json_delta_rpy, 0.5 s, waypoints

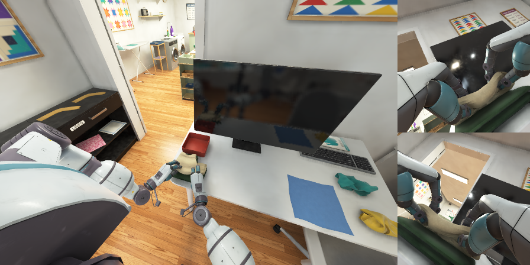R 484 241 341, 73 42 -55, 48 27 84, 3, tips 24 51 151, 30 74 155, 6 73 154. L 467 354 342, 81 -20 -55, -53 14 -84, 3, tips 23 -43 154, 32 -67 155, 7 -67 156. Base. Head 25 43. Camera 100 35 1080, 66 31 -68, 43 -90 0

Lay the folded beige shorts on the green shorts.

{"right": {"position": {"x": -10.8, "y": -0.7, "z": -14.0}, "rotation": {"roll": -0.8, "pitch": 1.8, "yaw": -0.1}, "grip": 0.00, "thumb": {"thumb_x": 1.5, "thumb_y": 26.8, "thumb_z": -12.1}, "index": {"index_x": -0.7, "index_y": -24.1, "index_z": -10.0}, "middle": {"middle_x": 0.9, "middle_y": -9.1, "middle_z": -4.0}}, "left": {"position": {"x": -10.8, "y": -0.7, "z": -14.0}, "rotation": {"roll": 0.7, "pitch": 2.0, "yaw": 0.0}, "grip": 0.00, "thumb": {"thumb_x": 3.1, "thumb_y": -36.9, "thumb_z": -16.0}, "index": {"index_x": -3.0, "index_y": 24.2, "index_z": -11.2}, "middle": {"middle_x": -0.1, "middle_y": 14.3, "middle_z": -7.4}}, "base": {"forward": -0.1, "left": 0.1, "turn_left": 0.0}}
